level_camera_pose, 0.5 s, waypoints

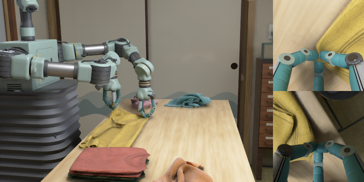R -133 412 1629, 0 100 0, -24 0 97, 0, tips 0 -10 144, 5 2 142, -6 3 143. L 32 457 1602, 0 100 -1, -59 0 -81, 3, tips 0 11 143, 8 -3 141, -8 -4 142. Base. Camera 1290, -1 20 98, 100 3 0
R467603657500600500476500597000t500500500i500500500m500500500 L508614651500600499441500419003t500500500i500500500m500500500 B500500500

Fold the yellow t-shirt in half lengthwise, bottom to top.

R467603657500600500476500597011t500517490i481490486m521488484 L508610650500600500441500419004t500486492i481510487m520511486
